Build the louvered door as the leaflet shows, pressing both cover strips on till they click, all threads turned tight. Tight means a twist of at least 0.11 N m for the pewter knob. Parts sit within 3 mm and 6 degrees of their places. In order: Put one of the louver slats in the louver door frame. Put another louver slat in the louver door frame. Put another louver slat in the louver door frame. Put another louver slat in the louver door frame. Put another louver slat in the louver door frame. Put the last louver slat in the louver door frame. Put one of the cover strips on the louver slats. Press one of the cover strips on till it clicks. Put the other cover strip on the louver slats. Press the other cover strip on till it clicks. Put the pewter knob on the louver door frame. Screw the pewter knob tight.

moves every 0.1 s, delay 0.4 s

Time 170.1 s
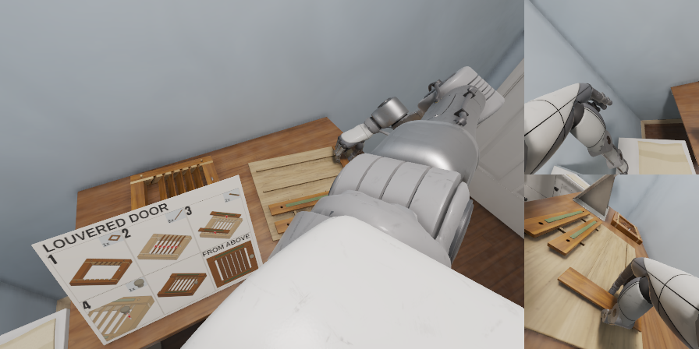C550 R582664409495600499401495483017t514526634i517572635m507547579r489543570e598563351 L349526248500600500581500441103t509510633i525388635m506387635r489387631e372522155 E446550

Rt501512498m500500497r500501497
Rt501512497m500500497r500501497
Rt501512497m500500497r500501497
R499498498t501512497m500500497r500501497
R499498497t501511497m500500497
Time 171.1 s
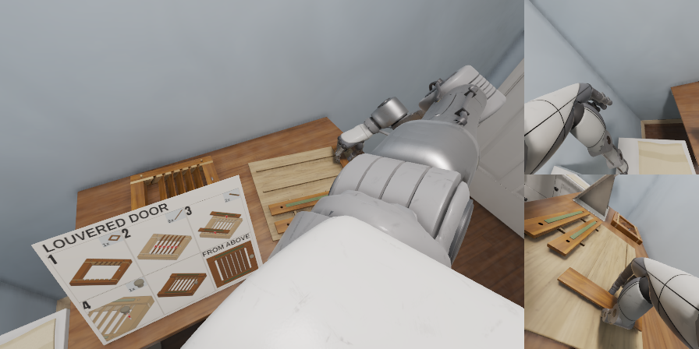C550 R582664409495600499401495483016t515527634i516572635m507547570r489545561e599563351 L349526248500600500581500441103t509510633i525388635m506387635r489387631e372522155 E446550

R500492498t501512497
R500487498t500512498
R500482499t500512498
R498475498t500512498
R493466497500499500500t500512497
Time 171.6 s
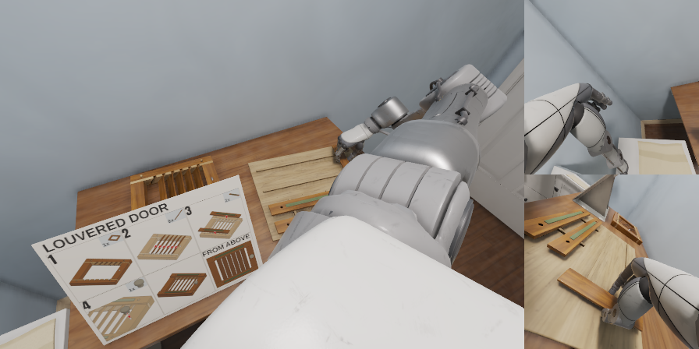C550 R582663409495600499401495483017t515527634i516572635m507549567r489547560e599562350 L349526248500600500581500441103t509510633i525388635m506387635r489387631e372522155 E446550

R480468494501499498500t500512497
R462481489501499496500t500512497
R450492485501499494500t500512497
R447496485502498494500t500512497
R447497486502498494500t500512497
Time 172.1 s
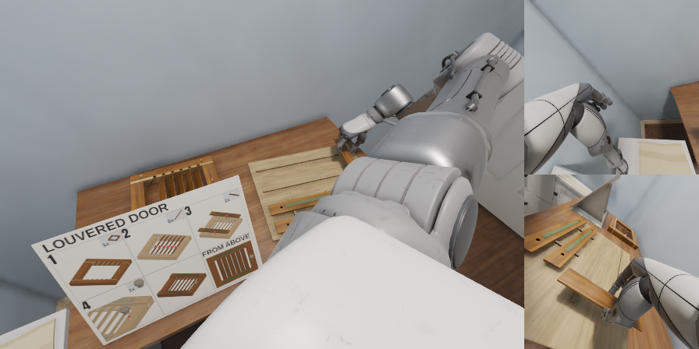C550 R580651408496600500402496483017t515527634i516572635m507549567r489547560e599549351 L349526247500600500581500441103t509510633i525388635m506387635r489387631e372522155 E446550

R447498486502499494500t500512497
R447498485502499495500t500512497
R448497485501498495500t500512498
R447498485501498495500t500512498
R447498486502498494500t500512498
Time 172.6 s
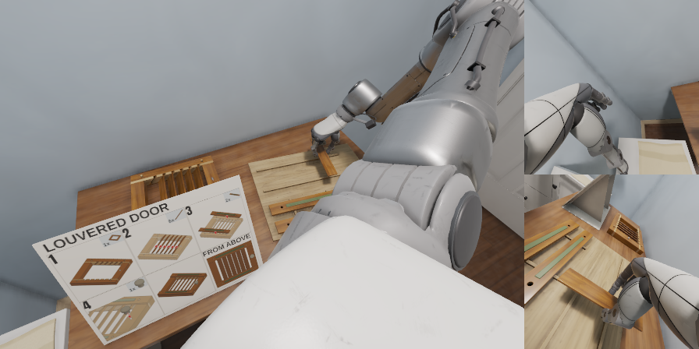C550 R554648402508600503402509480017t515527634i516572635m507549567r489547560e591531356 L350527248500600500581500441103t509510633i525388635m506387635r489387631e372522155 E446550

R447498486502499494500t500512497
R447498486501499495500t500512497
R447499485501498495500t500512497
R447499485501498494500t500512497
R447498486502499493500t500512497
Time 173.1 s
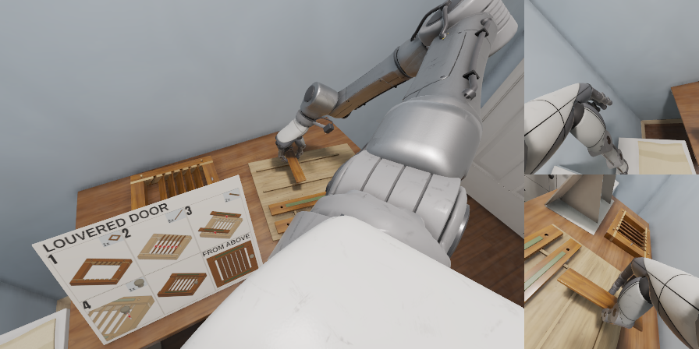C550 R525648395519598507405521478017t515527634i516572635m507549567r489547560e587534359 L350526248500600500581500441103t509510633i525388635m506387635r489387631e372522156 E446550

R447497486502499493500t500512497
R447498486502499494500t500512497
R447498486502499494500t500512497
R447498485502498494500t500512497
R447499485502498494500t500512498
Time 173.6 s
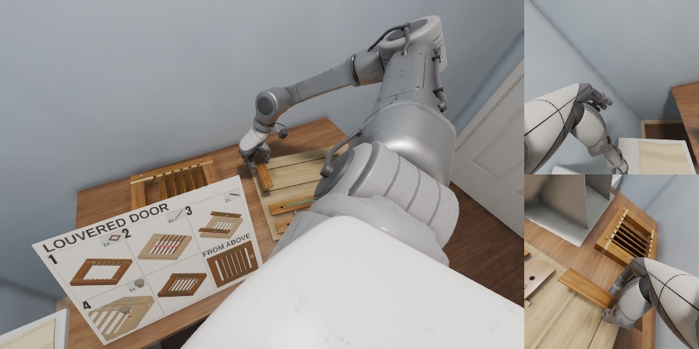C550 R500648388529595510408531476017t515527634i516572635m507549567r489547560e576548368 L350526247500600500581500441103t509510633i525388635m506387635r489387631e372522155 E446550

R447499485502498494500t500512498
R446498485502498494500t500512498
R447499485502499494500t500512497
R447499485502499494500t500512497
R448499486503498494500t500512497
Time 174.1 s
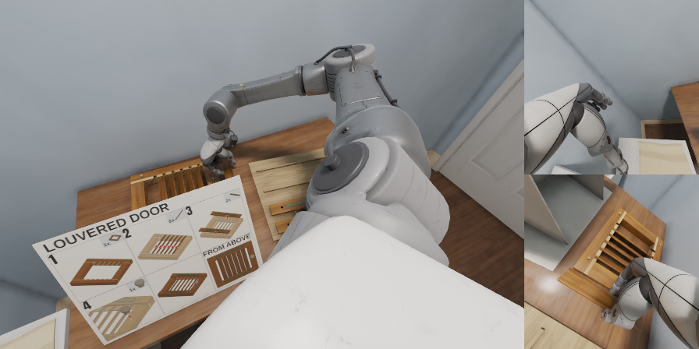C550 R469648381541590514413543475017t515527634i516572635m507549567r489547560e552561376 L350526247500600500581500441103t509510633i525388635m506387635r489387631e373522155 E446550

R448499486503498494500t500512497
R448499485502498495500t500512497
R448499485502498495500t500512497
R453501487502498495500t500512497
R461503489502498496500t500512497
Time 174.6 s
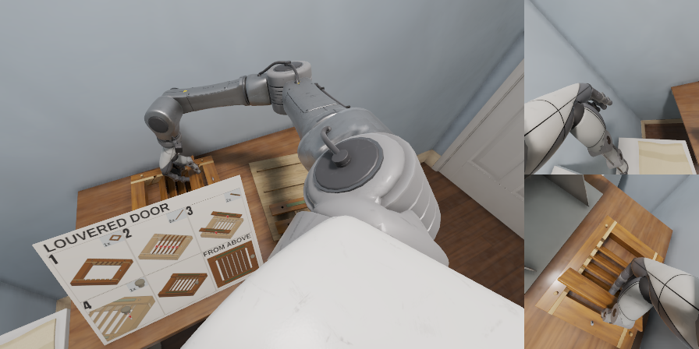C550 R440648374551584518420555474017t515527634i516572635m507549567r489547560e520570376 L350527247500600500581500441103t509510633i525388635m506387635r489387631e373522155 E446550

R473508492502499497500t500512497
R486514496t500512497
R496514499t500512498
Rt500512498
Rt500512498
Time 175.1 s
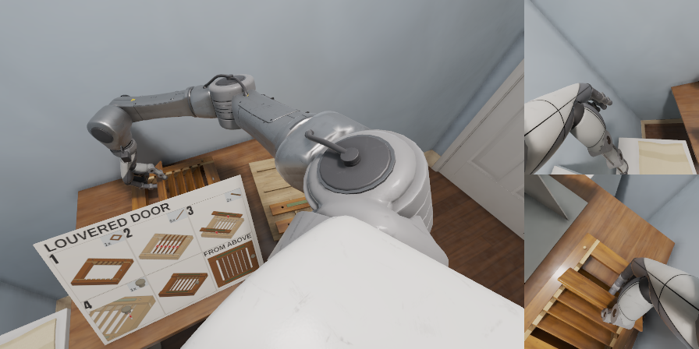C550 R416649368559578522427563474017t515527634i516572635m507549567r489547560e488573366 L350527247500600500581500441103t509510633i525388635m506387635r489387631e374522155 E446550

Rt500512497
Rt500512497
Rt500512497
Rt500512497
Rt500512497
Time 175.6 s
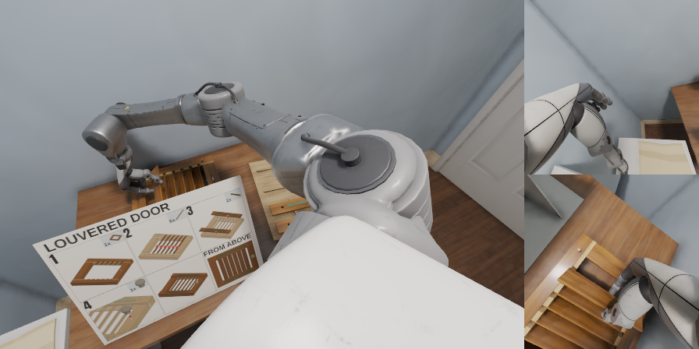C550 R413653367560577523427564474017t515527634i516572635m507549567r489547560e482575362 L350526247500600500581500441103t509510633i525388635m506387635r489387631e373522155 E446550

Rt500512497
Rt500512497
Rt500512497
R502500501t500512497
Rt499512497
Rt499512497
Rt499512497
Rt499512497
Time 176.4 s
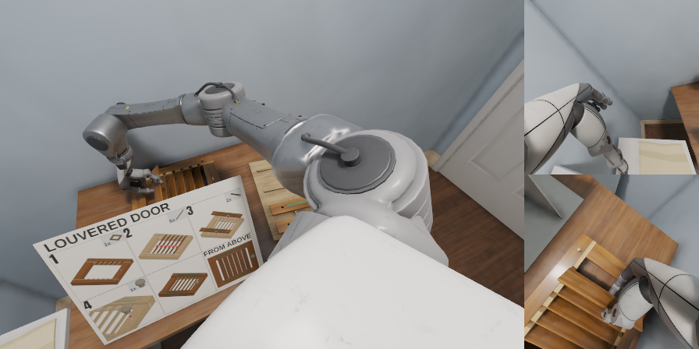C550 R413653367559577523427564474017t515527634i516572635m507549567r489547560e483575363 L350527247500600500581500441103t509510633i525388635m506387635r489387631e374522155 E446550

Rt499512498
R502505500500500499500t499512498
R502511500t499512497
R502511499t499512497
R501507499500501500500t499512497
R502505500t499512497
R502504499t499512497
R501503499501501501500t499512497
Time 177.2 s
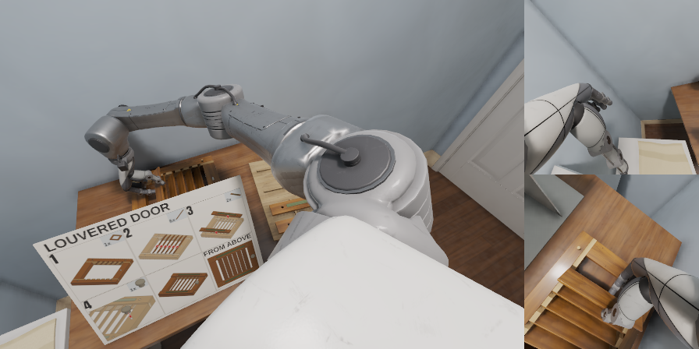C550 R414656368560577522428564474017t515527634i516572635m507549567r489547560e482577362 L350527247500600500581500441103t509510633i525388635m506387635r489387631e373522155 E446550

R500502499502502502500t499512497
R501501499502503503500t499512497
R501500499502503503500t499512497
Rt499512497
R501499499t499512497
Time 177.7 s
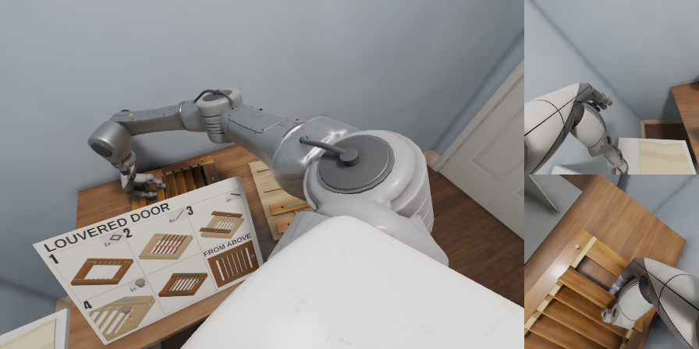C550 R414659367561577522428564475017t515527634i516572635m507549567r489547560e481578361 L350527247500600500581500441103t509510633i525388635m506387635r489387631e374522155 E446550

R501499499500501500500t499512497
Rt499512497
R501499500t499512497
Rt499512497
Rt499509498i501492498
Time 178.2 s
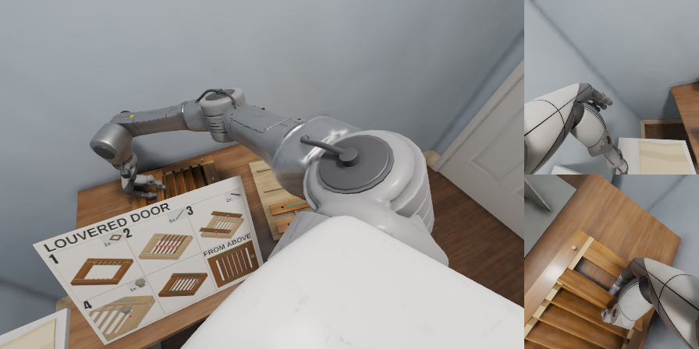C550 R413660367559578522425562480017t515527634i516572635m507549567r489547560e483578361 L350527247500600500581500441103t509510633i525388635m506387635r489387631e373522155 E446550

R501499499500500502500t500503500i501497500
R501498500499500503500t500499500i500501500
R502498500499500504500
R502497500499500504500t500499500i500501500
R502497500499500505500
R502497500498500506500t500497500i500503500
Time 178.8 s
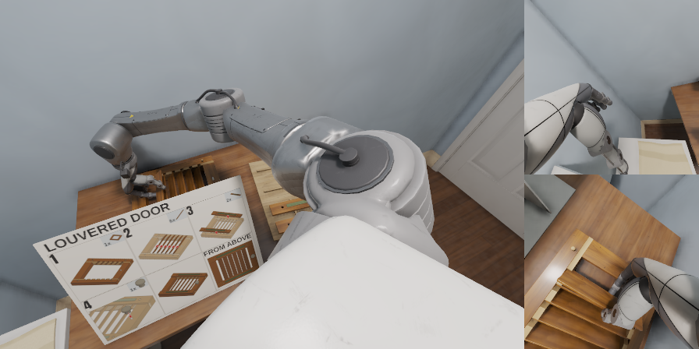C550 R413660367559578521424562480017t515527634i516572635m507549567r489547560e483578362 L350527247500600500581500441103t509510633i525388635m506387635r489387631e374522155 E446550

R502497500497499507500t499495500i500507500m500499504r500499503
R502496499497499509500m500498507r500497506
R502494500497500511500m500499509r500497507
R503493500496500512500t500499500m500499508r500498507
R503490500496500512500r500499505
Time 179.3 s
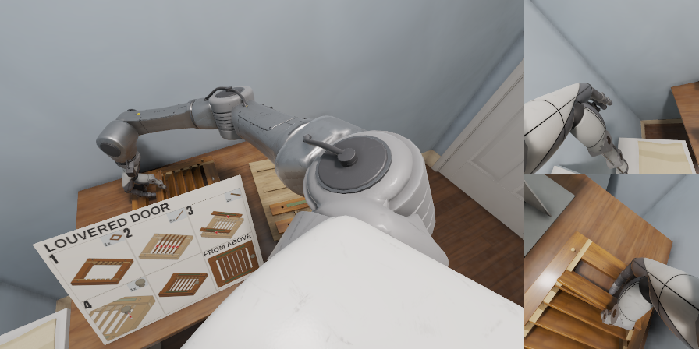C550 R413659367551584520419555479021t514524634i517574636m507549567r489547560e489579364 L350527247500600500581500441103t509510633i525388635m506387635r489387631e374522155 E446550

R503489500496499511500m500500503
R503486500496499513500r500500502
R504483500495499515500m500500501
R505481500495499515500m500500501
R504482500495500514500
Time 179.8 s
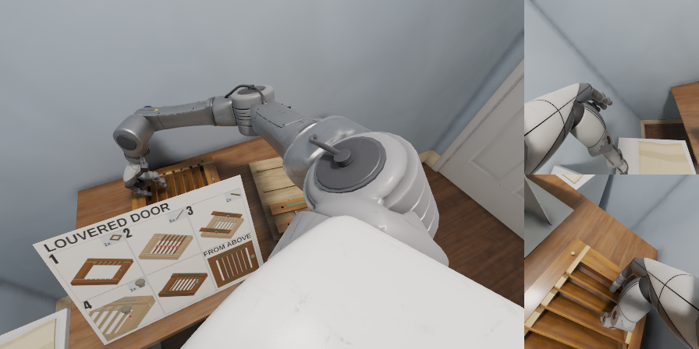C550 R412656367534593515410536475027t514520634i517581636m507547578r489543569e500580369 L350527247500600500581500441103t509510633i525388635m506387635r489387631e373522155 E446550

R503486500496500512500
R502490500497500509500
R501494500498500505500
hold
R501499499
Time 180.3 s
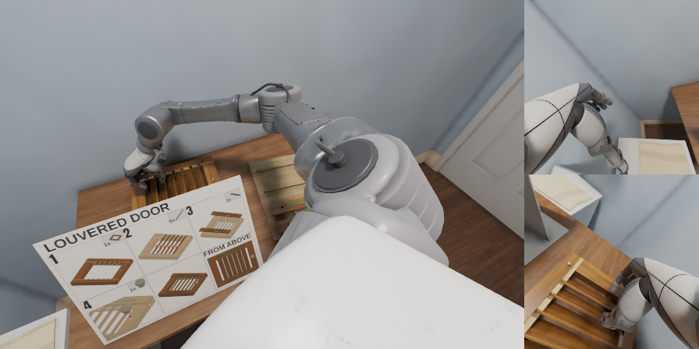C550 R412648367509599507405510472028t514520634i517581636m507547580r489543571e516582372 L350526247500600500581500441103t509510633i525388635m506387635r489387631e373522155 E446550

hold
hold
Rt499497501i500505501m500500505
Rt498488502i503515502m499505524
Rt496478501i505523501m498523545
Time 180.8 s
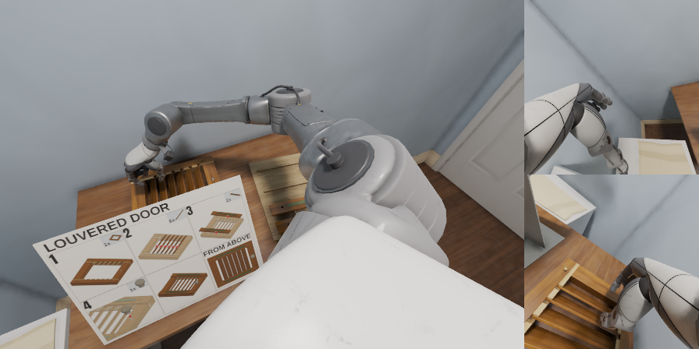C550 R412645367500600504404501471028t514520634i517581636m507547580r489543571e520583372 L350527247500600500581500441103t509510633i525388635m506387635r489387631e373522155 E446550

Rt496475498i507521499m499557548
Rt497481497i507517497m500560531
Rm502539510
Rm502518500
hold
R503499500500499500500t501504501i500496501m501498500
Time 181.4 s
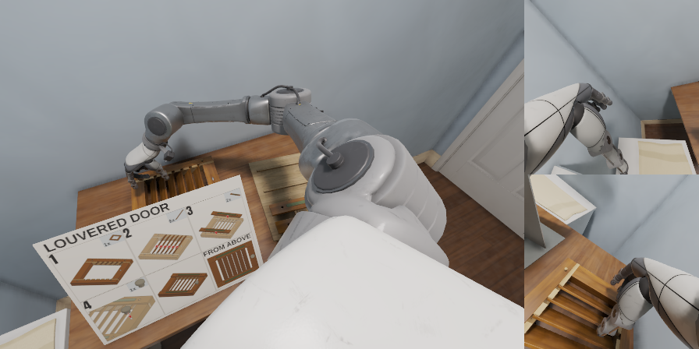C550 R412645367500600504404501472070t510500635i521603637m504568625r489543571e520583372 L350526247500600500581500441103t509510633i525388635m506387635r489387631e373522155 E446550

R513499499500496500500t501507501i500493501m500491500
R526500498500492500500t502510501i500490501m500488500
R540501498500487500500t502510500i500489500m500489500
R548501498499484500500t502510500i500490500m500489500
R552501498499483500500t502510500i500490500m500489500
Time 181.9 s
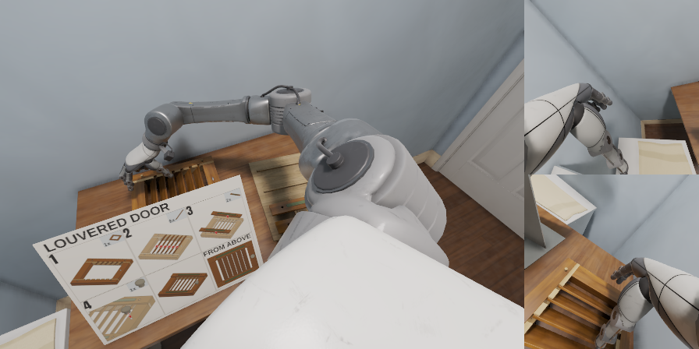C550 R413645367500600504404501471104t509490633i526612635m507612635r489543571e521583372 L350526247500600500581500441103t509510633i525388635m506387635r489387631e373522155 E446550

R555502498499482499500t502510500i500490500m500489500
R554502497498482499500t502510500i500490500m500494500
R554502497498482499500t502510500i500491500m500495500
R555501497499482499500t501503500i500496500m500496500
R555501497499482499500t500503500i500497500
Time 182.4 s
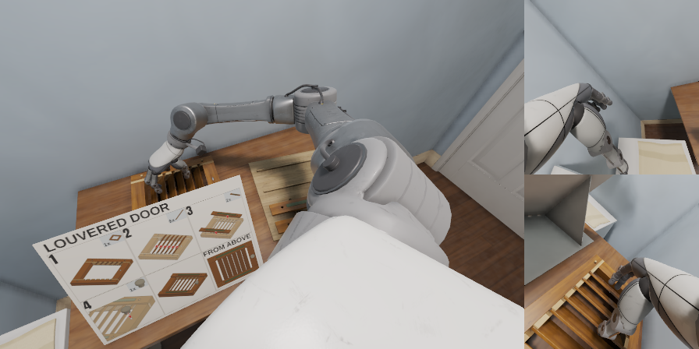C550 R433646366499600504414501449072t511506634i526595636m507593635r489543571e538582373 L350526247500600500581500441103t509510633i525388635m506387635r489387631e373522155 E446550

R555502497499482499500i500497500m500499500
R555502497499481499500t500506499i500495499m500497499r500500498
R554501497498481498500t500501500i500500499m499500500r501500500
R554502498498482498500m499500500r500500501
R554502497499482499500m500501500r500500501
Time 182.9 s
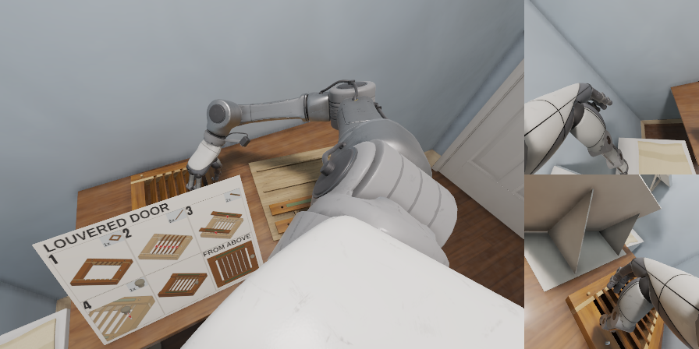C550 R462647365498600503435501424051t513516634i526584636m507583635r489543571e558578370 L350526247500600500581500441103t509510633i525388635m506387635r489387631e373522155 E446550

R555502497499482499500
R555501497499482498500
R555501497499482498500
R555501497499482499500
R555502497499482499500
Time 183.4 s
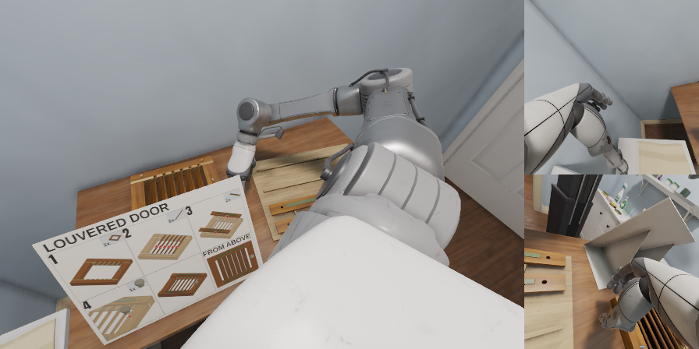C550 R491648364498600501465500407048t513518634i526583635m506583635r489543572e573569367 L350526247500600500581500441103t509510633i525388635m506387635r489387631e373522155 E446550

R554501497499481499500
R554501497499482499500
R550502497500483499500
R543504497500485498500
R529510498500490498500
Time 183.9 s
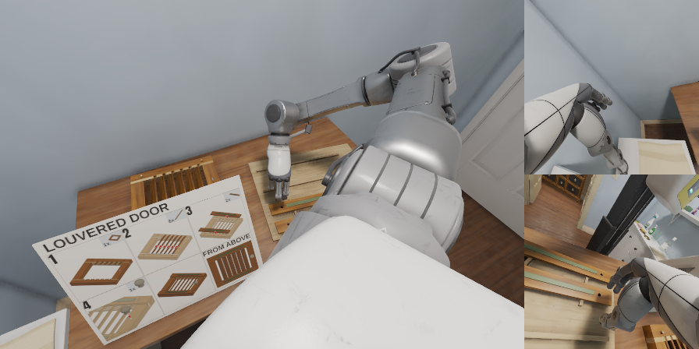C550 R520649362499600499497499400048t513518634i526583635m507583635r489543571e584555363 L350526247500600500581500441103t509510633i525388635m506387635r489387631e372522155 E446550

R516516499500495499500
R507512499
hold
hold
hold
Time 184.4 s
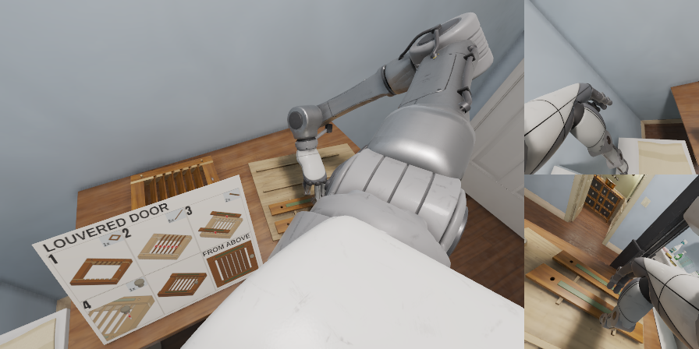C550 R543652362500600498525498403048t513518634i526583635m507583635r489543571e588545360 L350526248500600500581500441103t509510633i525388635m506387635r489387631e372522156 E446550

R500499498500500500500
hold
R500502499
R500508499
R501511499
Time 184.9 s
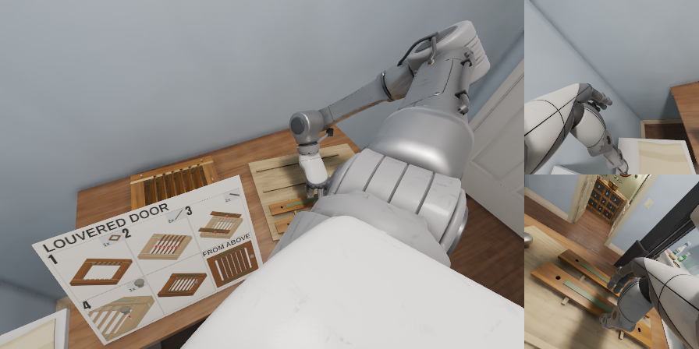C550 R545655361501600498526498404048t513518634i526583635m507583635r489543571e588548360 L350526248500600500581500441103t509510633i525388635m506387635r489387631e372522155 E446550

R501511499
R500509499
R500507499
R500505499
R501504499
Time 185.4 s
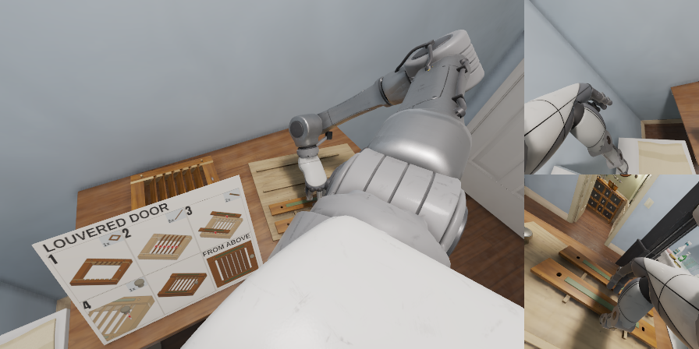C550 R545658361501600497526497404048t513518634i526583635m507583635r489543571e588551360 L350526248500600500581500441103t509510633i525388635m506387635r489387631e372522155 E446550

R501503498
hold
hold
R500499499
hold
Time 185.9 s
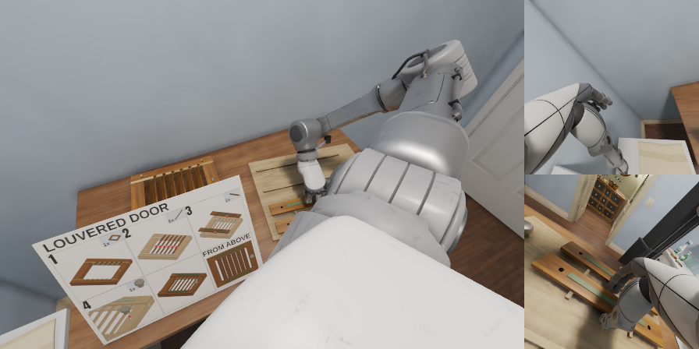C550 R545663362501600497526497404048t513518634i526583635m507583635r489543571e588555360 L350526248500600500581500441103t509510633i525388635m506387635r489387631e372522155 E446550

hold
hold
R499499498
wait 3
Rt501504500i500497500m500497500
Rt501505500i500496500m500496500
Rt501505500
Rt501504500i500496500m500496500
Rt501504500i500496500m500496500
